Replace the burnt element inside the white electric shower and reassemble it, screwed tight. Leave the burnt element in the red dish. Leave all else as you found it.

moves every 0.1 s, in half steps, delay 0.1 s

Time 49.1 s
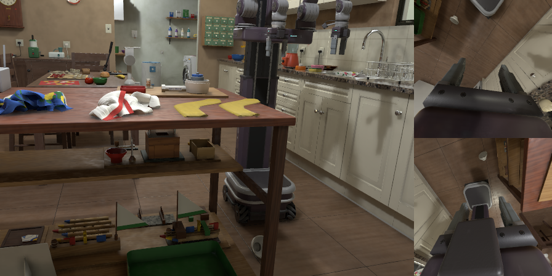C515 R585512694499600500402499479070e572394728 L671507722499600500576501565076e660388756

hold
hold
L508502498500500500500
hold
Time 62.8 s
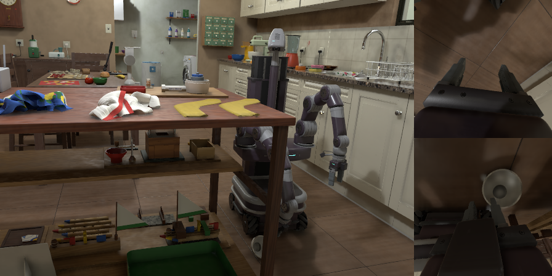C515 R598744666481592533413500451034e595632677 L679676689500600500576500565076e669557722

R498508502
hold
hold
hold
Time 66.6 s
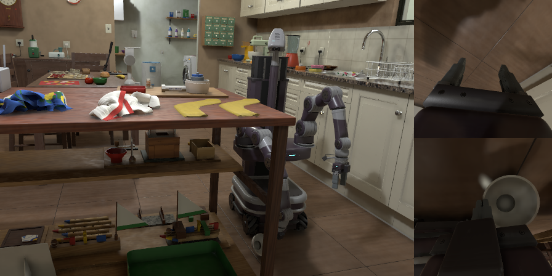C515 R595757670481592534413500451003e593643679 L684679683503599490574505567076e671559720

R503444483500504500500 L556520446467488486500
R503432483500506500500 L562518442463484487500
R505420485500510500500 L564514442458486486500
R511416492502518500500 L559510441455492489500
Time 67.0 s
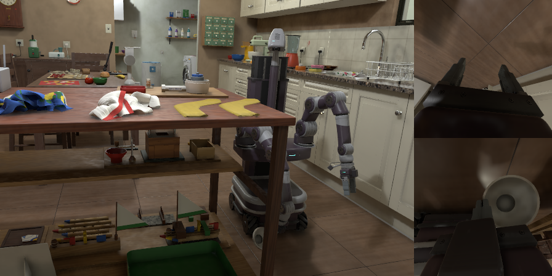C515 R596745666482592534411500455003e594632676 L696683671514593467568515572076e676565718

R520416498504524497500 L545506442456498493500
R527418505505528493500 L525502444454506497500
R533424510506532491500 L500500451456512505500
R535432511506534491500 L477498460460518512500
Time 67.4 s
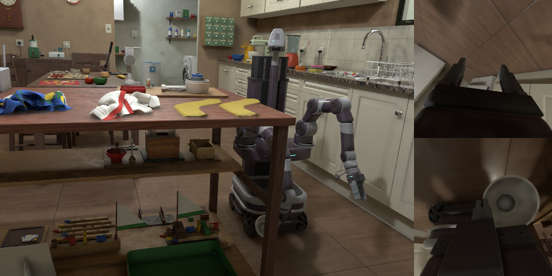C515 R600728666492592538404503471003e593615675 L704685659516578440569534564076e682573715

R537438509506534491500 L459498470465522519500
R538440508506534489500 L447496480470524525500
R538442508506534489500 L437496491473526528500
R538444508506532489500 L431494502478528531500
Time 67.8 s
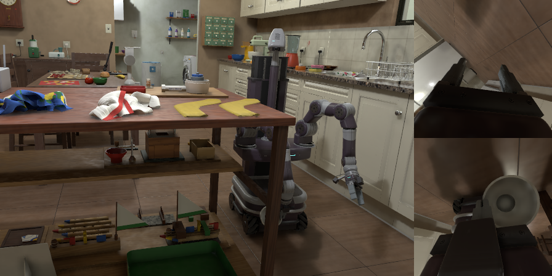C515 R608715668508591541401511495003e591603675 L695685653495563423570557543076e688580713

R538444506506532489500 L429494511482528532500
R540444504506534489500 L428492519485528536500
R537444503505534487500 L428490527487528537500
R537444501505532487500 L429488533491528537500
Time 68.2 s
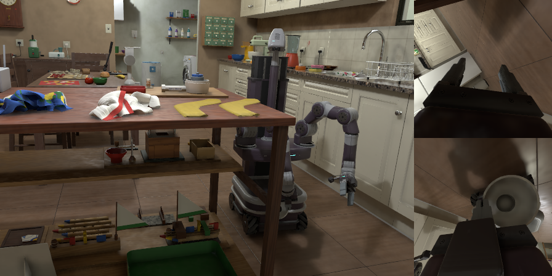C515 R616704669525588540403518519003e589594678 L681684656467549419560577522076e693586713

R535444499505532487500 L431488541493526536500
R534444497508532488500 L434486546496528538500
R532442497508532488500 L439484551498528539500
R530440496505532487500 L442482557502528538500
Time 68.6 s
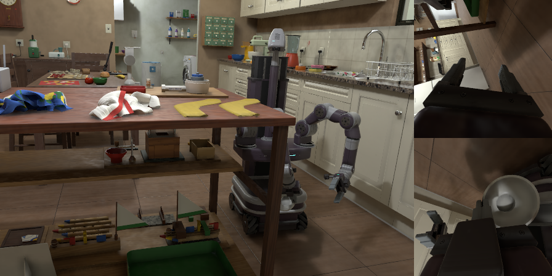C515 R623692669541584536413525541003e587585680 L667681664442534426541591509076e697592712

R528440496505532487500 L445480560502528538500
R525438495505532487500 L452478563504526538500
R522436498505532487500 L456478564504526538500
R518434498505530487500 L461474567506526540500
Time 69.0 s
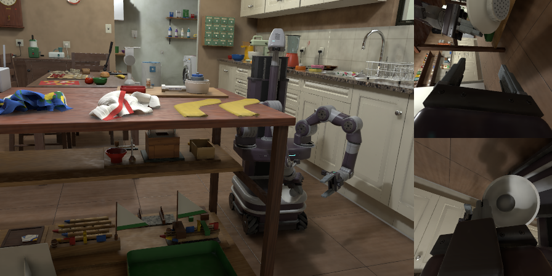C515 R629680668556578527427531561003e585577685 L657677676423517439516598506076e701598713

R514432499505530487500 L465472568506524540500
R509432502506528489500 L473472569506522540500
R504436509506524489500 L480472563506520540500
R499446515504516491500 L489474553504514538500
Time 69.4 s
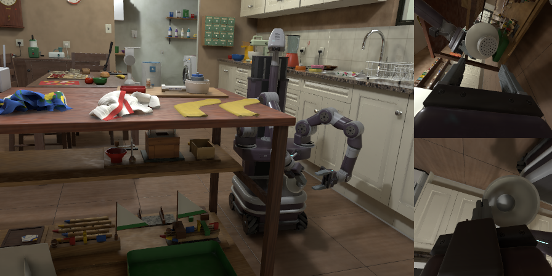C515 R632666668568572516445534576003e581567692 L651672690412496452490599510076e705605715

R495454517503512493500 L494478542503508534500
R494462520502508498500 L502484528501502526500
R493476516502504498500e496484519 L503490516499500516500e532530485
R496488509 L502494508500500508500
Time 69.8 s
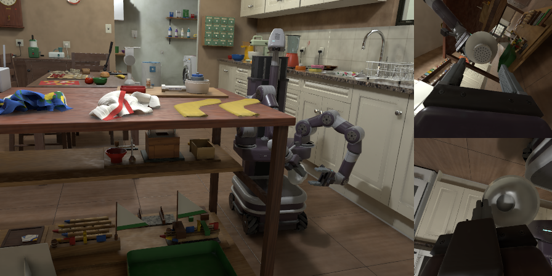C515 R631657671572569511453535581003e578559699 L651668697413477456469594512076e709613717

L498498502
hold
hold
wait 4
L484494491
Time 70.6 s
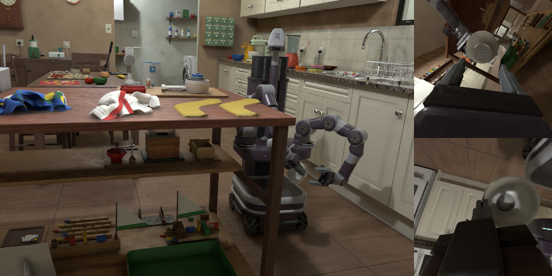C515 R631656672572568512454535581003e577558700 L651668698414475456467593513076e712615715

L466488485
L458484482498500502500
L458482482
L459484482
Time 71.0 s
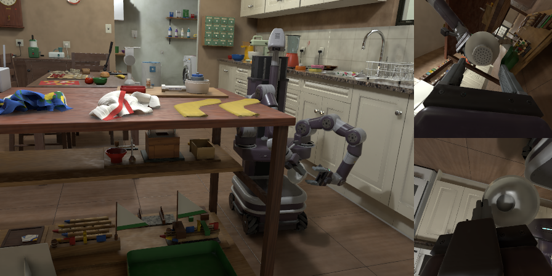C515 R631656672572568512453535581003e577558700 L645666695414475456466593512076e707614710

L459484482
L459486482
L461486481
L466488485498498502500
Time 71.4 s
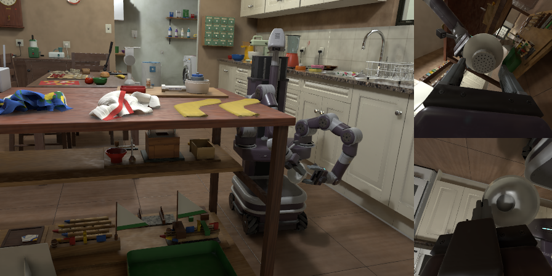C515 R631656672572568512453535581003e577558700 L637663691414475456466593512076e698612703

L475490489
L487494495500500500500
hold
hold
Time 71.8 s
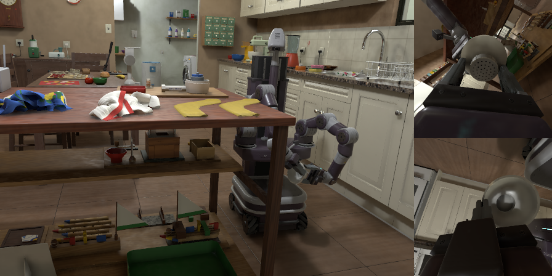C515 R631656672572568512453535581003e577558700 L632661688414474456465593512076e691610699

hold
L500500500500500500460
L500500500500500500460
L500498500500500500460
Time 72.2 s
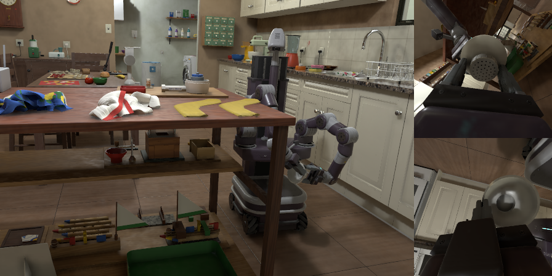C515 R631656672572568512454535581003e577558700 L632661688414474456466593512058e691610699

L500496502500500500490
L500498502498498500490
L500498500498498500490
hold
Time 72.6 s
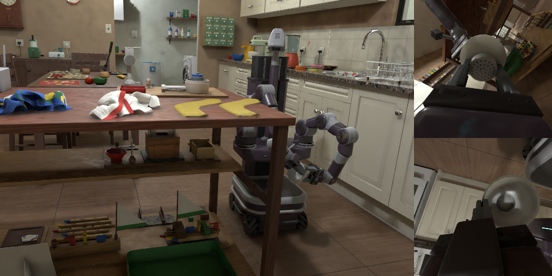C515 R631656672572568512454535581003e577558700 L632661688414474455466593512057e691610699

hold
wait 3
R498500502500500502527
hold
hold
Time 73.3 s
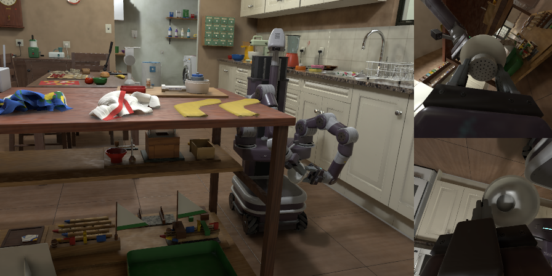C515 R631656672572569512454534582018e577558700 L632661688414474455466593512057e691610699

L498498502
R491490498
R477476497
R462464494
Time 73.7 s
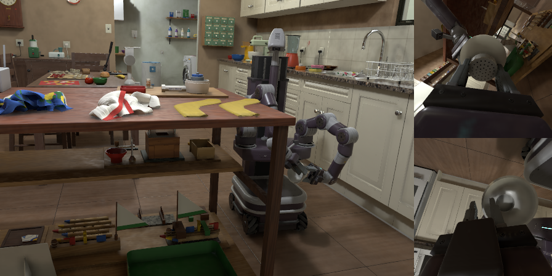C515 R629655672572569512453534582030e577558701 L632661688415474455466593511057e691611699

R451460490
R450470488498494500500 L504500499502502500500
R459488490493486504500 L510502500504504497500
R472502494489480508500 L527508494507504493500
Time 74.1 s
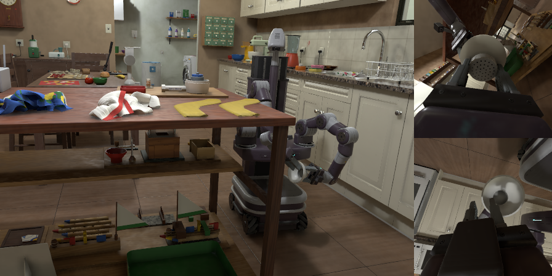C515 R620649670571569513451535580030e571554703 L632661688414474456466593513057e691610699

R481506496486474511500 L550518486511502485500
R487508497486470511500 L563530467516498478500
R487510497486470513500 L558538445521488471500
R485512495486472513500 L548542427525478470500
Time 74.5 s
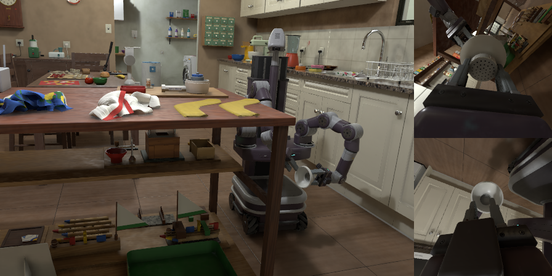C515 R616650669563576519435538566030e571554702 L642666683412489454477595521057e699606703

R483514495484472511500 L543542420525472472500
R483518495484472511500 L538538419523468475500
R482518493484470511500 L539532422522466479500
R482516491486470511500 L542528426521462481500
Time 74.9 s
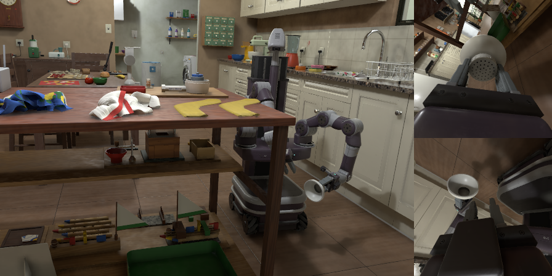C515 R612654667551583522420538546030e572555701 L651675667422514439489593535057e698599703

R482516491486472511500 L545526431521462483500
R480518492484472513500 L548524437521460485500
R480518494484470513500 L549520443520460490500
R482516491484472511500 L549518449521458492500
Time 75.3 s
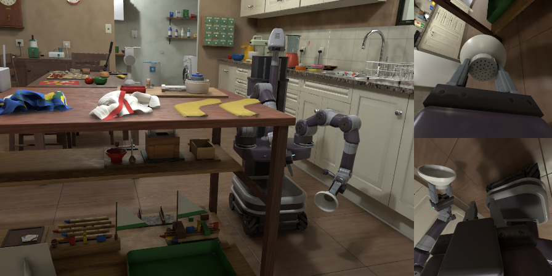C515 R608658665539589523409534524030e574556699 L661681653443532424488588546057e693594701

R482516491486472511500 L550514455521458494500
R482516491486472511500 L550512463522458496500
R482516491484470513500 L549512469520458498500
R480516490484470513500 L546508476520458500500
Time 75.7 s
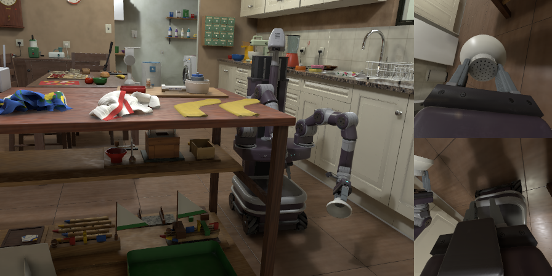C515 R605662663527594520404528501030e576557698 L672685644468546417477581554057e688590700

R480516490484472511500 L543508483521460502500
R481516490486472511500 L541508490521460504500
R484514491486472511500 L536506495522460506500
R481514490484470511500 L531506502522460508500
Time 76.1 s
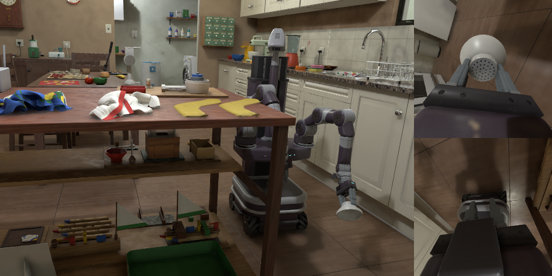C515 R601665661515598514404518478030e578558698 L681687640491558419459572557057e683586699

R481514490484470511500 L526506507520460508500
R483514489486472513500 L521506512520462510500
R484514491486474511500 L514508518523462514500
R484512491488478509500 L506506521524464516500
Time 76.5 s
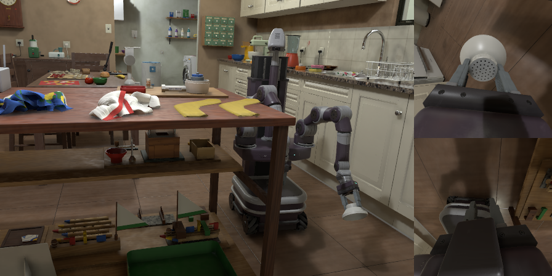C515 R597669659505600506410507457030e579559698 L687689642507570429439559553057e678582699

R489508494489484506500 L501504526526466517500
R495504497495490505500 L494504532526470519500
L489502537528470519500
L482500541530474518500
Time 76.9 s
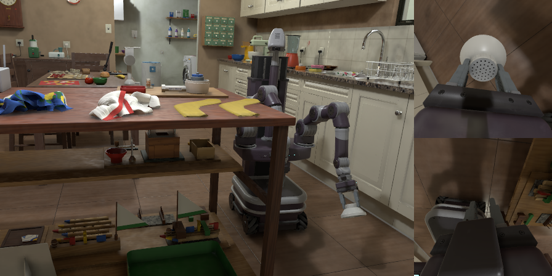C515 R595670657500600501415500447030e580559699 L687691648512583446421541545057e674577699

L473496546535480519500
L468492554537482519500
L465488558538484517500
L465484560538486515500
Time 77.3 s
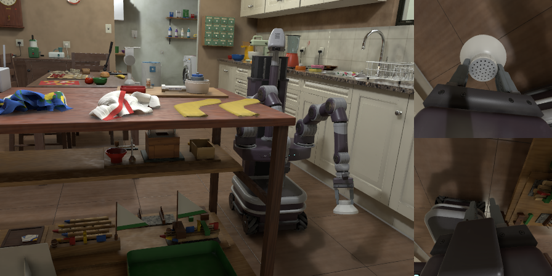C515 R595670657500600501415500448030e580559699 L681690658507595470410519539057e671571702

L469480557537488511500
L476480552533490510500
L482482542526494507500
L488486529517496505500
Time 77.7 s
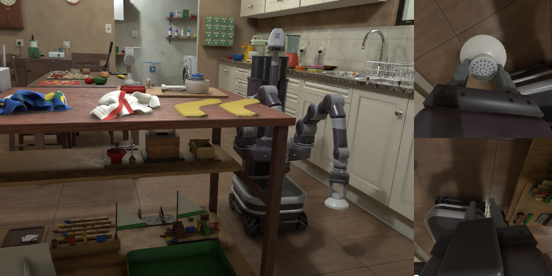C515 R595670657500600501415500448030e580559699 L675686669501600494406503533057e668567704

hold
hold
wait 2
R498498500
R498494500 L500494502
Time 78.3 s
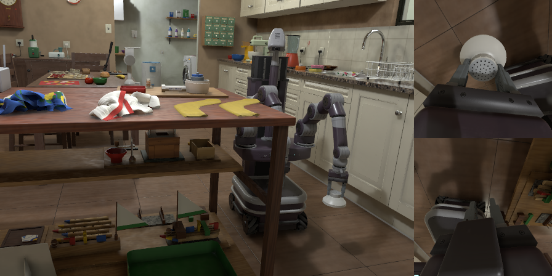C515 R595670657500600501415500448030e580559699 L674685671500600500405500532057e668566704

R500490500e501488496 L500488502
R500482502e503480495 L500482500
R500476502e502474498 L498476500
R500470502e500472500 L498470500
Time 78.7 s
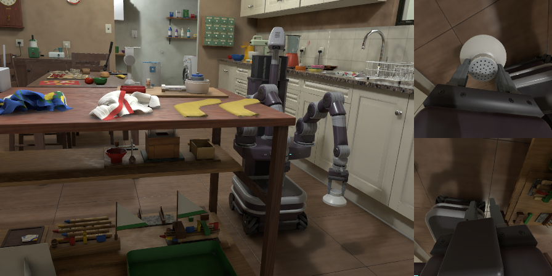C515 R595668657500600501415500448030e580557698 L674683671500600500405500532057e668564704

R500462500e500464500 L500460500e498466502
R500456500e500458498 L500456500e500460502
R498452500e500452498 L500450502e500454500
R498446500e500448500 L500446502e500448500
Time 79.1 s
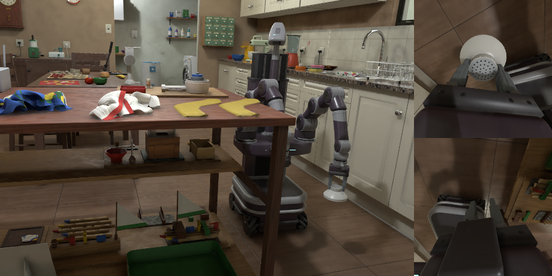C515 R595662657500600501415500448030e580550698 L674677671500600500405500533057e668557704

R500440500e499446504 L500440502e498446502
R500442502e499446504 L498440500e499446504
R500448502e500450502 L498446500e498450502
R500450500e500452500 L500450500e500454500
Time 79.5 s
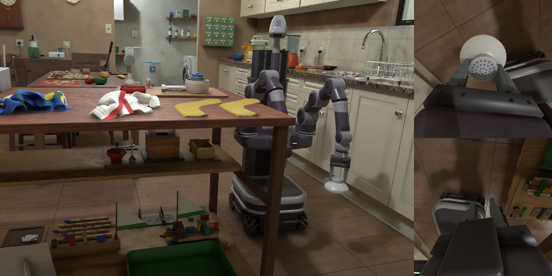C515 R595649657500600500415500448030e580538699 L674664672500600500405500533057e668545705

R500452500e500454500 L500452502e500454498
R498454502e500454500 L500452502e500454498
R498454502e500454500 L500452500e500456498
R498452502e500454500 L500452500e500456500
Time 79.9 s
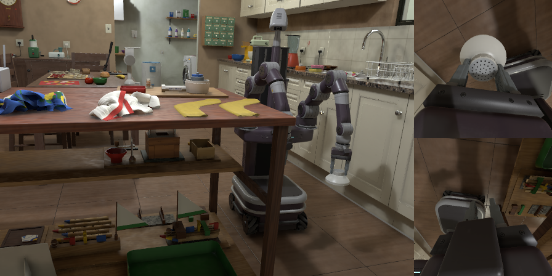C515 R595639657500600501415500448030e580529699 L674654672500600500405500533057e668535705

R500454500e502456498 L500454500e500458498
R500454500e502454498 L500454502e500456498
R500452500e500454500 L498452502e500454498
R500450502e500452502 L498450500e500452500
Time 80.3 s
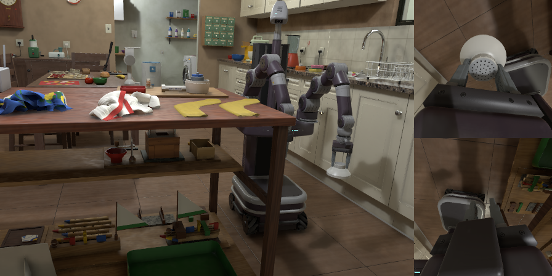C515 R595630657500600501415500448030e580519699 L674644672500600500405500533057e668526705

R500452502e500454500 L500452500e500456498
R498454502e500454500 L500452500e500456500
R498456500e500456498 L500454502e500458500
R500456500e502456498 L498454502e500458498
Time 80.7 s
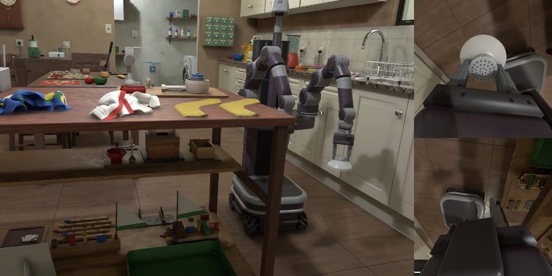C515 R595620657500600501415500448030e580509699 L674635671500600500405500533057e668516705

R500454500e502456500 L500454502e500456498
R500452502e500454502 L500452500e500456500
R500454502e500456500 L500454500e500458500
R500456502e500458500 L498456500e500458498
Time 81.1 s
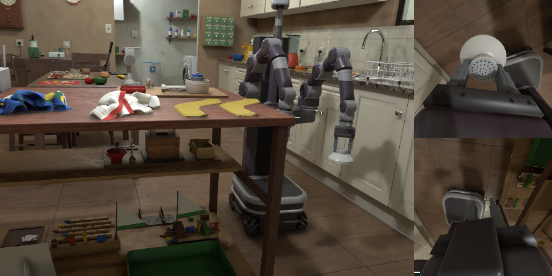C515 R595611657500600501415500448030e580500699 L674625671500600500405500533057e668507705

R498456500e500458500 L498456502e500458498
R498456500e500458498 L500456502e500458498
R498456502e502456498 L500454502e500458498
R500454502e500454500 L500452500e500456500
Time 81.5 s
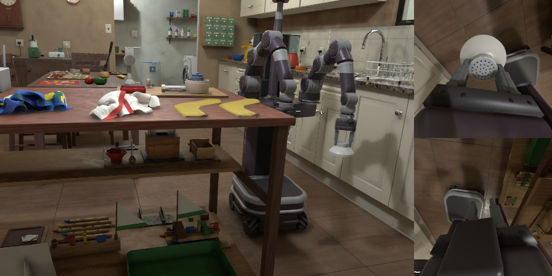C515 R595601657500600501415500448030e580491699 L674616671500600500405500533057e668498705

R500452500e500454500 L498452500e500456500
R500454500e500456500 L498454502e500458498
R498456502e500456500 L500454502e500458498
R500454502e500456500 L500454500e500456498
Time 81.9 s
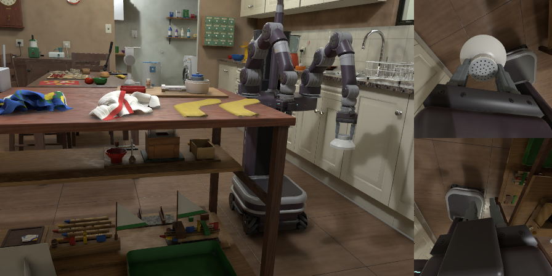C515 R595592657500600501415500448030e580481699 L674607672500600500405500533057e668488705

R500452502e500454500 L500452502e500456498
R500454502e502454498 L498454502e500456498
R498452502e500454498 L500450502e500454500
R498454500e500456500 L498452500e500456500
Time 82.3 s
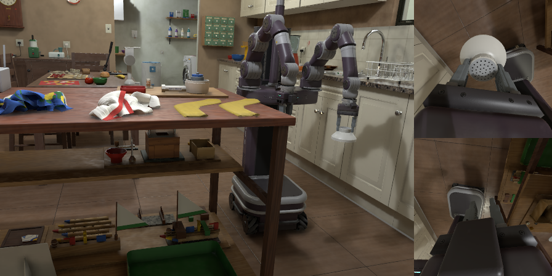C515 R595583657500600501415500448030e580472699 L674597672500600500405500533057e668479705

R498456500e500458498 L500456500e500458498
R500462502e503460495 L498462502e501464494
R500468502e503464493 L500468502e503468493
R500476502e501474496 L500476502e501476496
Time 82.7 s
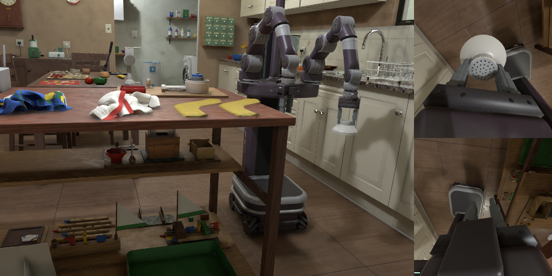C515 R595574657500600501415500448030e580463699 L674589671500600500405500533057e668470705

R498484500e500484498 L500484502e500486498
R498490500 L498488502e500492500
hold
R500496502
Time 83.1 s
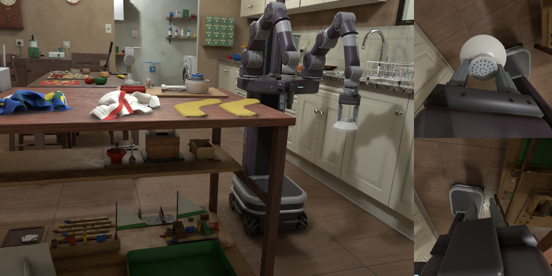C515 R595571657500600501415500448030e580459698 L674585671500600500405500532057e668466704

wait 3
R498496502
R498490502e500492502 L500490500e500494498
R500480502e500482500 L500480500e500484498
R500470500e500472500 L498470502e500474498
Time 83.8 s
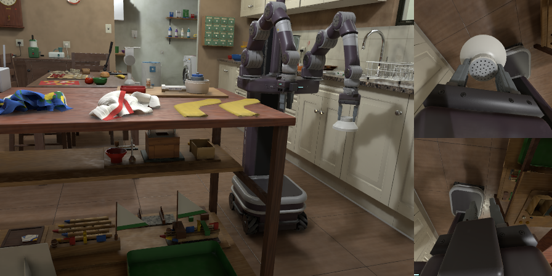C515 R595570657500600501415500448030e580458698 L674585671500600500405500533057e668466704

R498464502e500466498 L498462502e500466498
R498456502e500458500 L498454502e500458500
R500448502e500452502 L500448502e500454502
R500444502e499450504 L500444502e499450504
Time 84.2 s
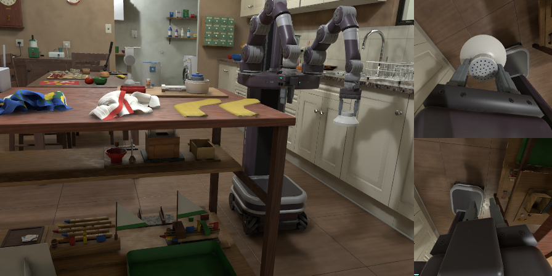C515 R595563657500600501415500448030e580451698 L674577671500600500405500533057e668458704

R500448500e498452502 L500446502e498452502
R498450500e500454502 L498448500e498454500
R498454502e500456500 L498452500e500456500
R498456502e502458498 L500456502e500460498
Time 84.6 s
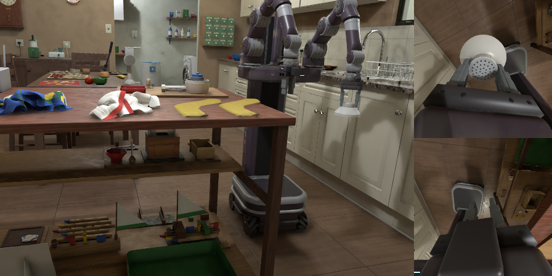C515 R595552657500600501415500448030e580441699 L674566671500600500405500533057e668448705

R500456502e502458498 L500456502e502460498
R500454502e500456500 L498454502e500458498
R500452502e500456500 L498452502e500456500
R498456502e500458500 L498456502e500458498
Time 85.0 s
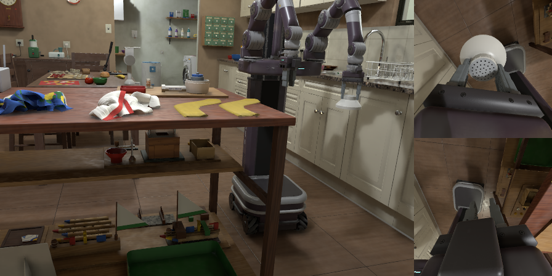C515 R595542657500600501415500448030e580432699 L674557671500600500405500532057e668439705

R498458502e502458498 L500458502e501460496
R498452500e500454500 L500452502e500456500
R500454502e500456500 L500452500e500456500
R500456502e502458498 L498456502e500458498
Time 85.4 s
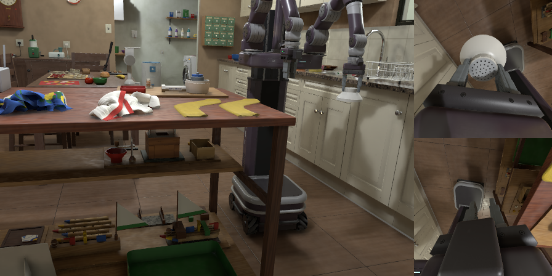C515 R595533657500600501415500448030e580422699 L674548671500600500405500533057e668429705

R498456502e502456498 L498456502e500458498
R498456502e500456498 L500454502e500458500
R498454502e500458500 L500454502e500458500
R500456502e500458500 L498454502e500458498
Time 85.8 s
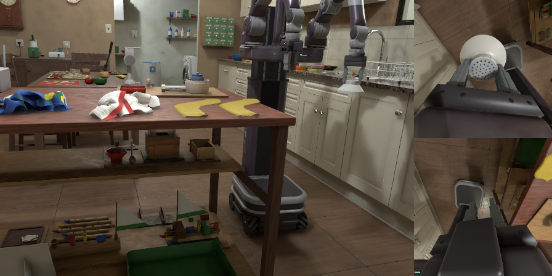C515 R595524657500600501415500448030e580413699 L674539671500600500405500533057e668420705

R500454502e500458500 L498454502e500458498
R500456502e502458498 L498456500e500458498
R498456502e500458498 L498456502e500460498
R498456500e500458498 L500454502e500458500
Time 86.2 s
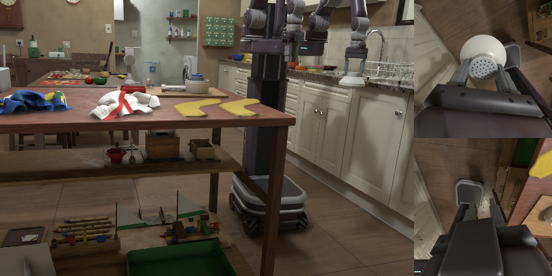C515 R595515657500600501415500448030e580404699 L674530671500600500405500533057e668411705

R498456500e500458500 L500454502e500458500
R498458502e502458498 L498456502e500460498
R498462502e501462496 L498464502e501464494
R500470502e503466493 L500470500e502470491
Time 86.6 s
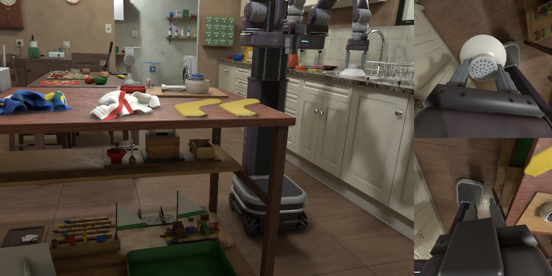C515 R595506657500600501415500448030e580395699 L674521672500600500405500532057e668402705

R500480502e503478495 L500480502e501482494
hold
hold
L498496502
